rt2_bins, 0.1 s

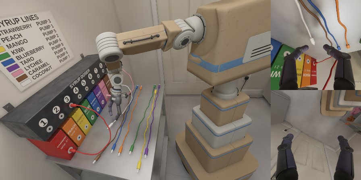R 272 -344 285, 0 0 -100, 0 100 0, 126, tips 0 -74 146, 0 74 147. L 101 683 73, -22 42 -88, -88 -47 -1, 42, tips 0 30 146, 0 -29 147. Base. Camera -477 569 609, 82 -8 -57, -25 -94 -22

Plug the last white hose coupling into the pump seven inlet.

0 128 128 128 128 128 128 0 128 128 128 128 128 128 128 134 124 132 131 135 169 128 128 128 128 128 128 128 128 128
